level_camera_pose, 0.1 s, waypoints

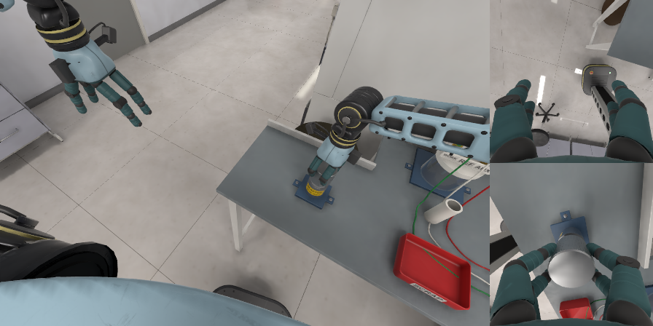R 219 497 321, 1 100 0, 72 0 69, 39, tips 19 -27 129, 19 28 131, -19 28 130, -19 -28 131. L -275 301 352, 0 100 0, 96 0 -29, 112, tips 19 66 131, 19 -66 131, -19 -66 131, -19 66 131. Base. Camera 618, 0 82 58, 100 0 0
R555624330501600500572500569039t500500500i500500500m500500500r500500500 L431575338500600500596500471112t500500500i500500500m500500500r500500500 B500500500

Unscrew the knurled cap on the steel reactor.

R555624330500600500513500599024t499539479i500445458m500445458r500556458
